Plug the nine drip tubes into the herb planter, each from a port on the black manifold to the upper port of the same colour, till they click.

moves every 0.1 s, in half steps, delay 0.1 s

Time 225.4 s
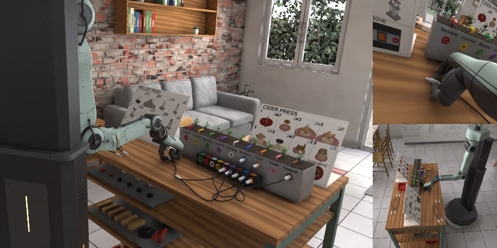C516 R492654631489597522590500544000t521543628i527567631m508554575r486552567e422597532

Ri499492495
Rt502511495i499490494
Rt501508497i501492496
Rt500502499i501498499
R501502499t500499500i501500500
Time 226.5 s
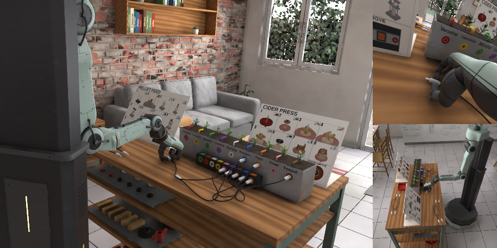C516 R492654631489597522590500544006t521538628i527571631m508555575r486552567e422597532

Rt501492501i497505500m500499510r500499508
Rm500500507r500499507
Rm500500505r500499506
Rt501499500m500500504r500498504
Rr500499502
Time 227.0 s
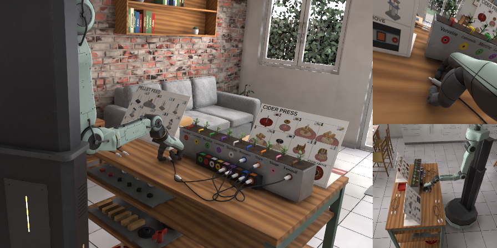C516 R492654631489597522590500544016t522530629i523578631m508552588r487549578e422597532

R500494500t500500499
R500480500t500501500
R501466496t499502500i500499500
R505454480t500506499i501494498m500500498r500500499
R509448464t500502500i500500499m499500500r500500501
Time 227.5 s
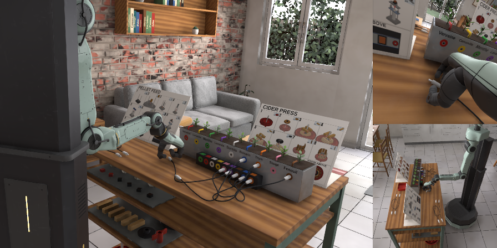C516 R492649630489597522590500544015t523531629i523578631m508552589r487548579e421597531

R509448456t500501500i500502500m500500501r500500501
R510452457t499500501
R509464464
R507476476t500501500
R504488490
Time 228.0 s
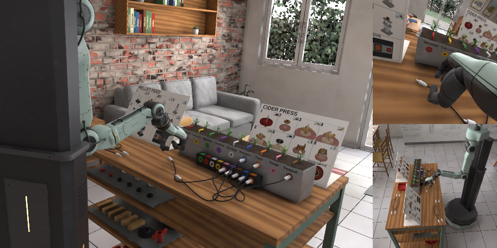C516 R495636619489597522590500544012t522534629i524578630m508552590r487548580e418598527

hold
hold
hold
R504502484
R508504466497498500500
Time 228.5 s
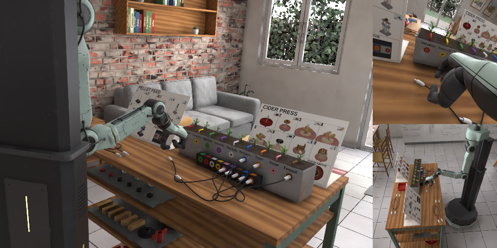C516 R495636618489597522590500544012t522535629i524578630m508552590r487548580e418598526

R512506450
R514508436499498499500
R517510425497498497500
R518512415496498499500
R519510410496498499500
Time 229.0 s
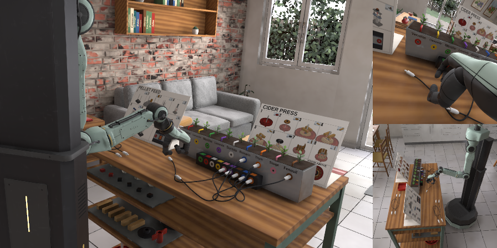C516 R499638601490598520589500546012t522535629i524578630m508552590r487548580e412598521

R519512413496498499500
R518512418496500499500
R517510425496500499500
R513508437496498499500
R510506452496498499500
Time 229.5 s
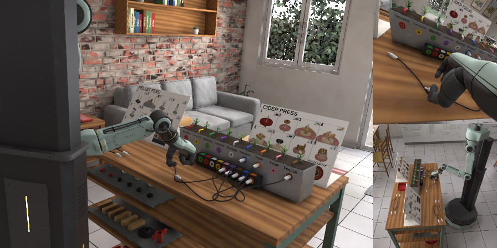C516 R505641578491598517588500547012t522535629i524578630m508552590r487548580e406597520

R509504467
R505502480
R503502491499500499500
R500500497
hold
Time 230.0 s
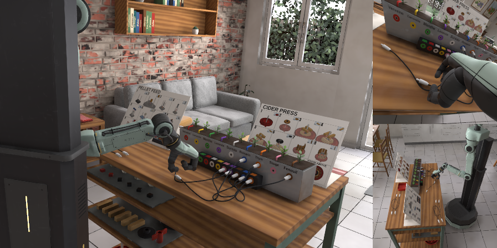C516 R506642572492598516588500548012t522535629i524578630m508552590r487548580e405597520

R500500500
R500502503
R499512510497502503500
R496522518493502507500
R495534526490502507500
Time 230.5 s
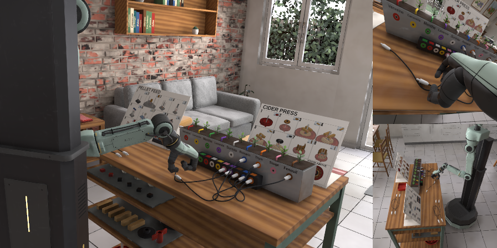C516 R506643573490599514588502547012t522535629i524578630m508552590r487548580e406597520

R495540528490504507500
R499536521
R504528510499502501500
R511520505
R516512507
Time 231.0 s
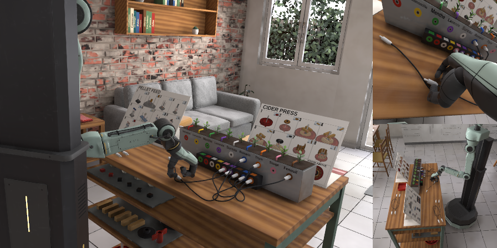C516 R506653578486599508589509545012t522535629i524578630m508552590r487548580e411598521

R517510508
R517510508
hold
R501504501i499502502
hold
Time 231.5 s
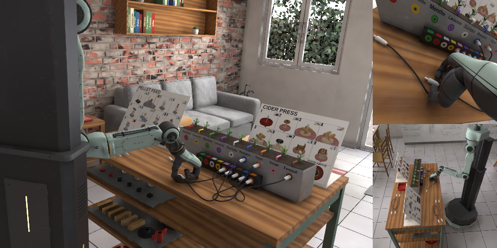C516 R509654580486599509589509545011t522535629i524576629m508552590r487548580e414598522

Ri499503502
Ri499504503
hold
Rt500503500i500499502
Rt500505500i500497501
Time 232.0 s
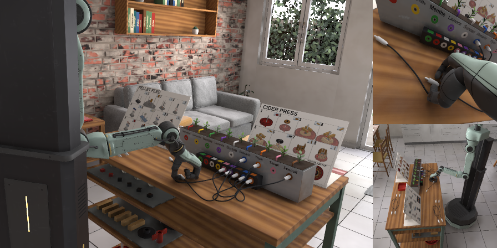C516 R509654580486599509589508545010t522535629i524576630m508552590r487548580e414598522

Ri500496501
Rt500503500i500496501
Rt500502500i501496501
Ri501496501
Rt500503500i500498501
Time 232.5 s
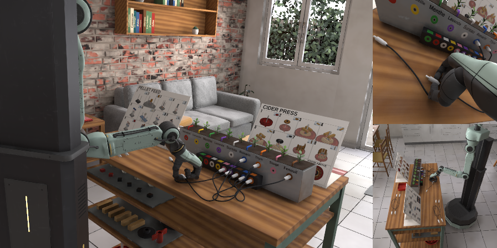C516 R510654580486599509589508545002t522540629i525570630m508552590r487548580e414598523

Rt500502498i500498499m500500499r500500499
Rt501510495i501491495m500500496r500500497
Rt502516491i503485491r500500496
Rt502517491i503485491m500500496r500500496
Rt502518491i503483491m500500496r500500497
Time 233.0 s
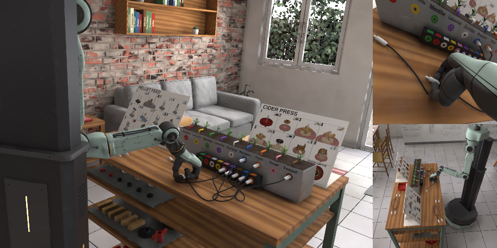C516 R510655580486599509589508545000t522542627i525568629m508553586r487548576e414598523

Rm500500496r500500497
Rt503517492m500500496r500500497
Rm500500496r500501497
R497494500m500500496r500501497
R497478500
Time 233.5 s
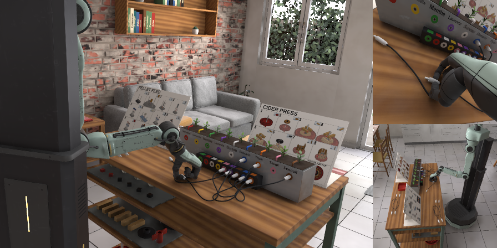C516 R509654580486599509589509545000t522543628i526567630m508553580r487549572e414598522

R503452503500504500500t504517491m500501497r500501497
R509432505500512500500
R514418508499518501500
R519406509499522501500i502483489r500502499
R520400508499522501500
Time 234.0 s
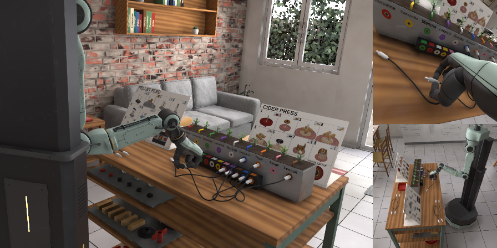C516 R511637581487599510593509535000t522543628i526567630m508554576r487550568e418598524

R520400508499520501500
R521400507499520501500
R523400505499520501500
R528402502499520501500
R535404498499522501500
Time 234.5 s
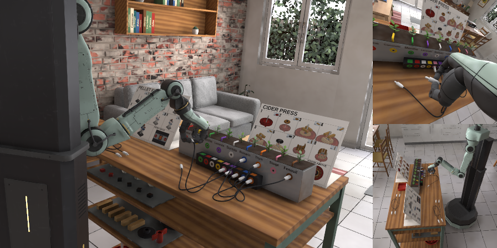C516 R517610583489599512598509515000t522543628i525567630m508554576r487552567e432596533

R546410489499526501500
R559422479497530500500
R571444469497534500500
R581474459497538500500
R584502453497538500500
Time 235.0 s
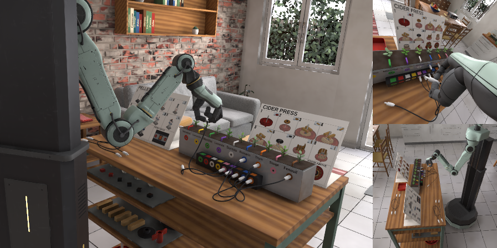C516 R533590578493599514599509487000t522543628i525567630m508554576r487552567e453589541

R584524450497536500500
R581536450497532500500
R578544453499530501500
R577550454500530503500
R577552454501530501500
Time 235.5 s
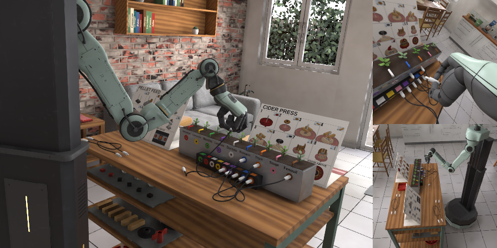C516 R556598565494599515589512456000t522543628i525567630m508554576r487552567e464584540

R575554456501530501500
R574560460503530503500
R571564463504528501500
R567570467504528498500
R559572476504526496500
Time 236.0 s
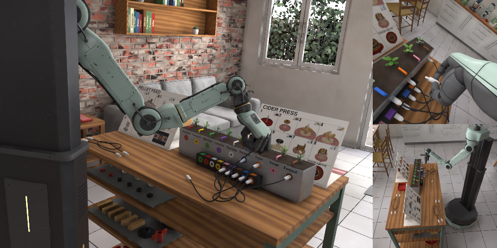C516 R577614554495598520573517434000t522543628i525567630m508554576r487552567e476576539

R548570485503520494500
R531560494501512496500
R517548502500506497500
R507534507
R504520507
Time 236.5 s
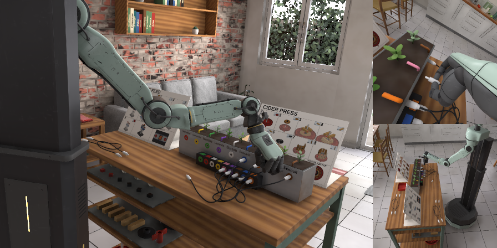C516 R587630552499598522563518425000t522543628i525567630m508554576r487552567e482572539

R503510506
hold
hold
hold
hold
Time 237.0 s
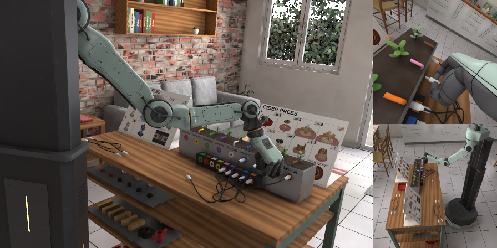C516 R588632553500598522564517425000t522543628i525567630m508554576r487552567e482572540

R504500504503496497500
R511502508504494496500
R513502510503496497500
R509500508t504517492
R504498504
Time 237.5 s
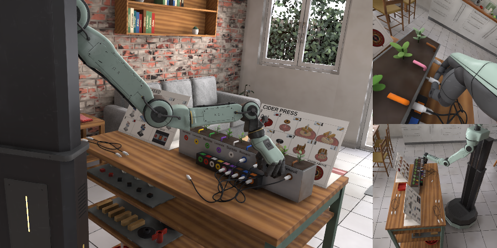C516 R590633554501597524566517427000t522543628i525567630m508554576r487552567e483571540

R503498503
hold
hold
R509498508501508499500
R512498514501516499500
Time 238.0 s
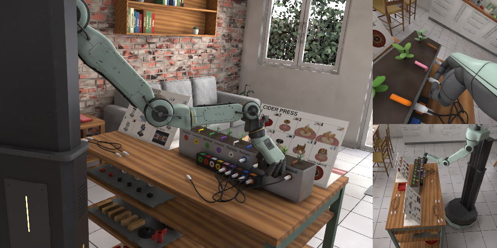C516 R591633555502597524564518425000t522543628i525567630m508554576r487552567e483570540

R515496517500516500500
R515496517500512500500
R514496514499508499500
R514498514
R510498510500500500500
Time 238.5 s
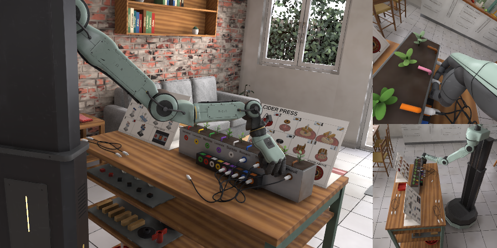C516 R592633557504597523556517419000t520543628i525567630m508554576r487552567e486566543

hold
R504498501500492500500
R498500496500484500500
R497500494
R497500497500496500500
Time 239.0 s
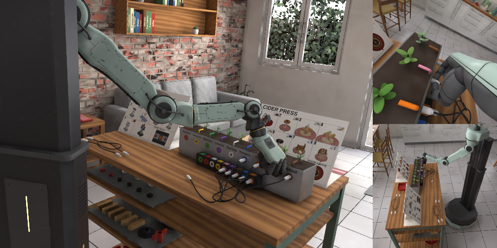C516 R592632556502597524562517424000t522543628i525567630m508554576r487552567e485569541

R498500496
hold
Rt504513494i503487491
Rt501505498i501495497
Rt499500500i500501500
Rt500499500
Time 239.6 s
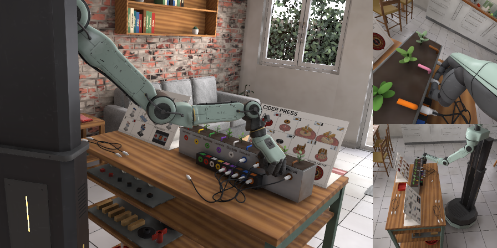C516 R592632556502597524563517424001t522541629i525568630m508554576r487552567e484569541

Ri500501500
R499500499t500500499i500501500
Rt500498499i500503500
R499500501t500494500i499509500m500499504r500498503
Rt500491502m500499508r500497507
Rt500495501m500498509r500497508
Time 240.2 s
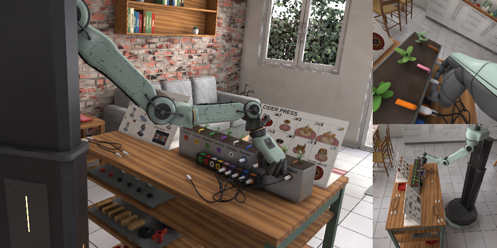C516 R591633556502597524563517424011t523534629i524576630m508553580r487550571e484569541

Rt499500500m500500507r500499507
Rt500502499m500500505r500500505
R500496500m500501504r500500503
R498482496
R493468490r500500501
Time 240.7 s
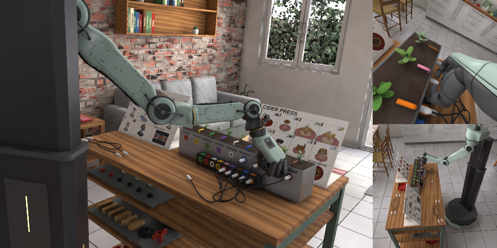C516 R591631556502597524563517424012t522534628i524578631m508553589r487549579e484569541

R474464492499492499500
R455468495499482499500
R436480503498474496500
R427492510500470494500
R417502517500466494500
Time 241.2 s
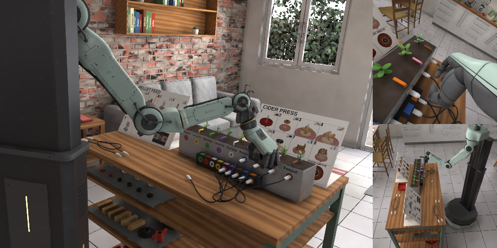C516 R578624555502597523576514436012t522534628i524578631m508553589r487549580e469581537

R408504520500460494500
R403506521501458493500
R400506521503460494500
R399508519503460497500
R400512523504458496500
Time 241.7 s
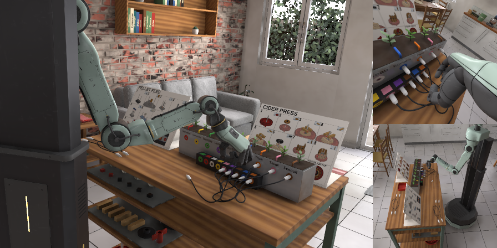C516 R551625560499597524595508469012t522534628i524578631m508553589r487549580e443594531

R402518525504458496500
R404526528504458496500
R409534529506458494500
R417544529506460494500
R428550528507464496500
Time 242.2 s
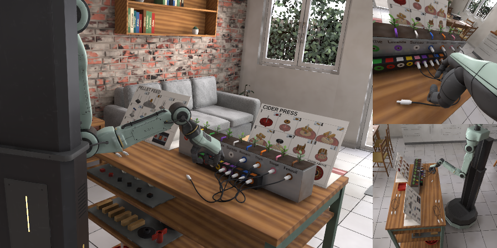C516 R526632568496596526600503508012t522534628i524578631m508553589r487549580e418598524

R445548522506470497500
R462542514504478498500
R476532508503486500500
R486520503501492499500
R493508502500496500500
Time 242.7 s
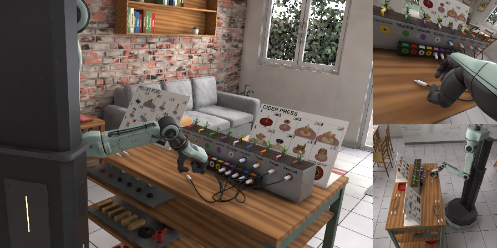C516 R516642571493596527596500526012t522534628i524578631m508553589r487549580e409598522

hold
hold
R499508510
R498518523
R496526533499498499500
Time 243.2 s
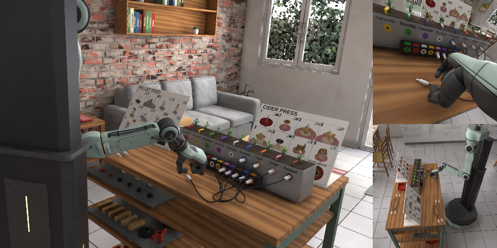C516 R515644574492596527596500527012t522534628i524578631m508553589r487549580e410598522

R495532537496496499500
R496536527
R499536513499500499500
R500530503
R499520501
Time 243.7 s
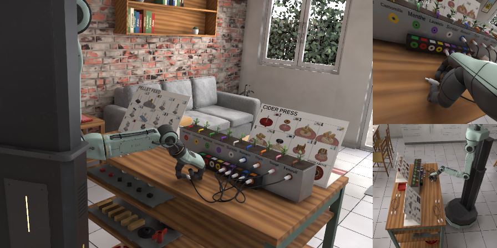C516 R515654579492597524596500528012t522534628i524578631m508553589r487549580e411598522

R500510500
hold
hold
Rt500503501i500497501
Rt499504501i500496501
Ri500495500
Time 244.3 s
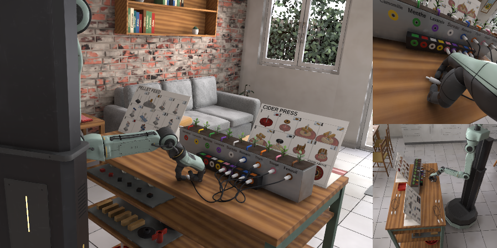C516 R515654579493597525596500528009t523536628i524575631m508553589r487549580e411598522

Rt500503500i501495500
Rt500502500i501495500
Rt500502500i501495500
Rt499502500i500495500
Rt500498501i499500500
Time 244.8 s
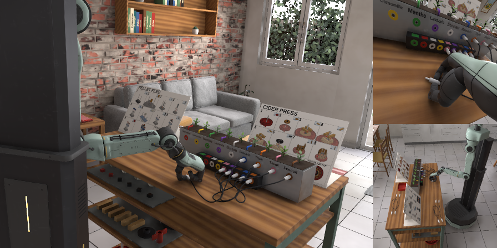C516 R515654579493597525596500528002t523539628i525568631m508553589r487549580e411598522

Rt500505497i501494496m500500498r500500498
Rt502513494i503488493m500499496r500500496
Rt502518491i503484490
Rm500500496r500500497
Rt502518492i501483491m500500496r500500497
